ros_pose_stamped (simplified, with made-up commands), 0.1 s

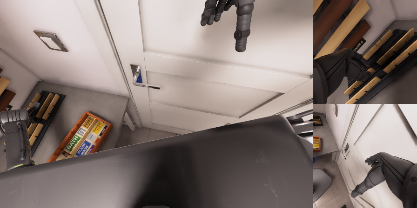R 289 -160 570, -24 -2 -97, 96 9 -25, 81, tips 13 -10 103, 18 89 104, 3 90 105, -11 90 102, -24 88 86. L 427 559 79, 2 8 -100, -48 -88 -7, 12, tips 13 -27 105, 20 -52 105, 5 -51 105, -8 -34 55, -18 -33 49. Base. Head -12 66. Camera 110 -11 728, 40 -8 -91, -20 -98 0
right_pose: {position: {x: 0.2893, y: -0.1599, z: 0.5703}, orientation: {x: -0.667, y: -0.735, z: 0.092, w: 0.083}}
right_gripper: {position: 0.0806}
right_thumb: {thumb_x: 0.0125, thumb_y: -0.0104, thumb_z: 0.1033}
right_index: {index_x: 0.0178, index_y: 0.0890, index_z: 0.1043}
right_middle: {middle_x: 0.0033, middle_y: 0.0896, middle_z: 0.1053}
right_ring: {ring_x: -0.0106, ring_y: 0.0899, ring_z: 0.1022}
right_little: {little_x: -0.0237, little_y: 0.0879, little_z: 0.0858}
left_pose: {position: {x: 0.4265, y: 0.5585, z: 0.0788}, orientation: {x: -0.968, y: 0.246, z: 0.001, w: 0.039}}
left_gripper: {position: 0.0124}
left_thumb: {thumb_x: 0.0126, thumb_y: -0.0266, thumb_z: 0.1047}
left_index: {index_x: 0.0195, index_y: -0.0519, index_z: 0.1055}
left_middle: {middle_x: 0.0054, middle_y: -0.0513, middle_z: 0.1052}
left_ring: {ring_x: -0.0083, ring_y: -0.0337, ring_z: 0.0553}
left_little: {little_x: -0.0183, little_y: -0.0328, little_z: 0.0493}
base: {forward: 0.0000, left: 0.0000, turn_left: 0.000}
head: {pan: -0.202, tilt: 1.151}

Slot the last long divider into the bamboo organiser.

right_pose: {position: {x: 0.2899, y: -0.1595, z: 0.5701}, orientation: {x: -0.667, y: -0.735, z: 0.093, w: 0.083}}
left_pose: {position: {x: 0.4679, y: 0.6193, z: 0.0786}, orientation: {x: -0.976, y: 0.216, z: -0.006, w: 0.039}}
left_gripper: {position: 0.0127}
left_thumb: {thumb_x: 0.0127, thumb_y: -0.0263, thumb_z: 0.1039}
left_index: {index_x: 0.0195, index_y: -0.0521, index_z: 0.1048}
left_middle: {middle_x: 0.0049, middle_y: -0.0512, middle_z: 0.1054}
left_ring: {ring_x: -0.0083, ring_y: -0.0338, ring_z: 0.0549}
left_little: {little_x: -0.0181, little_y: -0.0328, little_z: 0.0505}
base: {forward: -0.0001, left: 0.0000, turn_left: 0.000}
head: {pan: -0.202, tilt: 1.150}
